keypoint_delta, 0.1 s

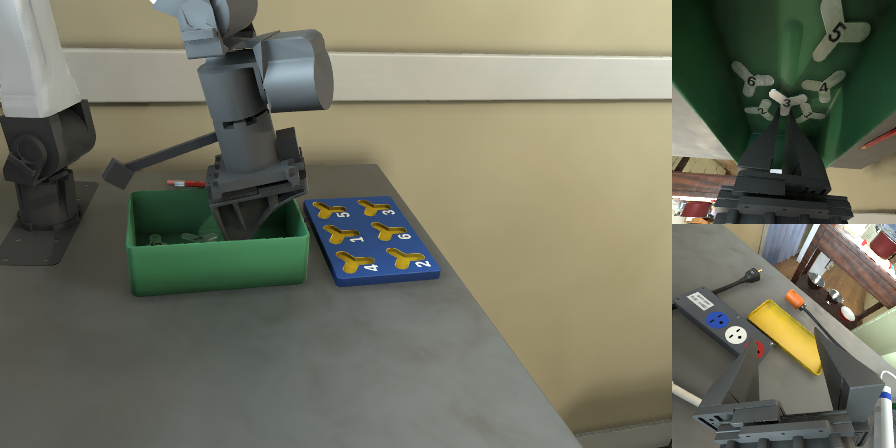R -14 255 6, 73 43 53, 67 -55 -50, 75. L -83 367 591, 25 97 3, -11 0 99, 11. Camera 389, 4 49 87, 100 -8 0

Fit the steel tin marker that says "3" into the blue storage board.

L503488501501499496500499505
